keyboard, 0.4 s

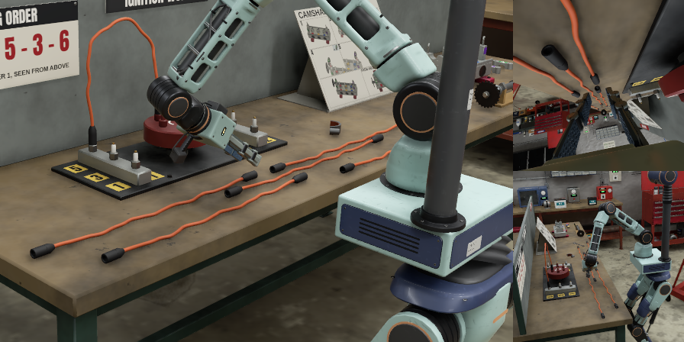R 6 597 1710, 53 59 61, -76 1 65, 36. Base. Camera 659, 2 35 94, 100 -5 0

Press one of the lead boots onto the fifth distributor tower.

> d1 f8 w1 x10
